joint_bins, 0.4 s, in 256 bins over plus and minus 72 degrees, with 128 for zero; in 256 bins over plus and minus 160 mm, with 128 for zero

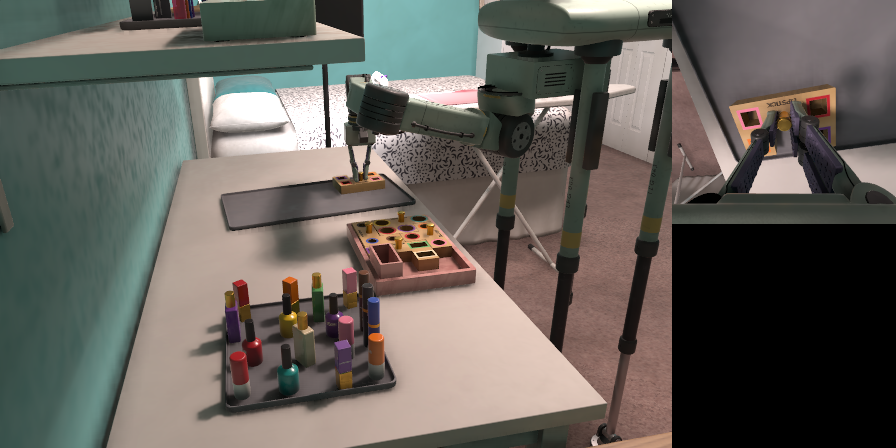R joints -18 106 84 123 -107 -86 -5, 502 -281 849, 0 0 -100, 98 -18 0, 15. Torso joints 587. Base. Camera 966 1162 1344, -24 -89 -39, -96 27 -4

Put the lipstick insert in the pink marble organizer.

126 131 123 127 122 125 130 18 128 128 128 128
